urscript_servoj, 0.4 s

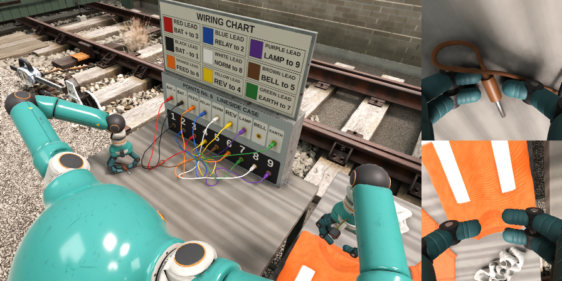R joints 104 112 -67 108 110 -98 -56, 394 -449 1034, -1 0 -100, 18 98 0, 21, tips 0 -20 129, 12 18 131, -12 19 130. L joints 90 110 -84 132 -87 68 14, 341 378 849, -2 0 -100, 87 -50 -1, 21, tips 0 19 129, 12 -18 131, -12 -19 131. Torso joints 414. Base. Camera -148 -446 1705, 63 48 -62, 61 -79 1
servoj([1.8085, 1.9496, -1.1687, 1.8872, 1.9274, -1.7157, -0.9730]) # right
rq_move(212) # right
set_thumb([0.000, -0.020, 0.129]) # right
set_index([0.012, 0.018, 0.131]) # right
set_middle([-0.012, 0.019, 0.130]) # right
servoj([1.5742, 1.9180, -1.4596, 2.3112, -1.5246, 1.1804, 0.2388]) # left
rq_move(213) # left
set_thumb([0.000, 0.019, 0.129]) # left
set_index([0.012, -0.018, 0.131]) # left
set_middle([-0.012, -0.019, 0.131]) # left
set_torso([0.414])
set_base([0.000, 0.000, 0.0000])

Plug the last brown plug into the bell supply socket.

servoj([1.8093, 1.9475, -1.1676, 1.8869, 1.9270, -1.7175, -0.9709]) # right
set_thumb([0.000, -0.020, 0.130]) # right
set_index([0.012, 0.019, 0.131]) # right
set_middle([-0.012, 0.019, 0.131]) # right
servoj([1.5626, 1.9163, -1.4597, 2.3011, -1.5280, 1.1793, 0.3249]) # left
rq_move(212) # left
set_thumb([0.000, 0.020, 0.130]) # left
set_base([0.000, 0.000, -0.0002])
